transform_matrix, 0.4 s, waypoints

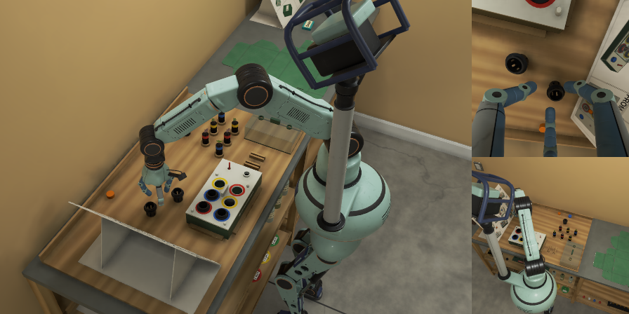R 482 351 971, 0 1 -100, 30 95 1, 50, tips 0 -33 147, 28 16 147, -29 16 147. Base. Camera -213 1238 2313, 29 -63 -72, -90 -44 2
matrix: -0.953 0.302 0.000 0.482 0.302 0.953 0.007 0.351 0.003 0.007 -1.000 0.971; gripper: 0.050; thumb: 0.000 -0.033 0.147; index: 0.028 0.016 0.147; middle: -0.029 0.016 0.147
base: 0.000 0.000 0.000

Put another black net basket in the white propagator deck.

matrix: -0.954 0.301 0.005 0.508 0.301 0.954 0.002 0.371 -0.005 0.003 -1.000 0.958; gripper: 0.052; thumb: 0.000 -0.034 0.147; index: 0.029 0.017 0.147; middle: -0.030 0.017 0.147
